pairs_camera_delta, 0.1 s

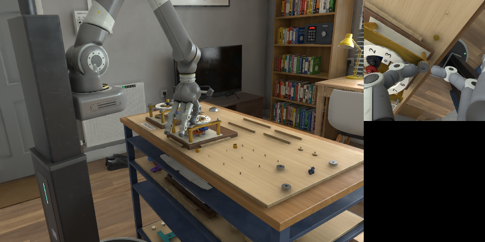R 30 16 1133, 5 95 29, -49 28 -82, 25, tips 0 -26 158, 30 117 163, 0 23 160, -30 117 163. Base. Camera 461, -5 -95 -30

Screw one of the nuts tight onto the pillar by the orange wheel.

position x=+1 y=+0 z=+0 rotation rx=-1.4 ry=-27.7 rz=-8.6 grip=-1 thumb thumb_x=+0 thumb_y=+0 thumb_z=+0 index index_x=+0 index_y=+6 index_z=-5 middle middle_x=+0 middle_y=+0 middle_z=+0 ring ring_x=+0 ring_y=+6 ring_z=-5 | base forward=+0 left=+0 turn_left=+0.0
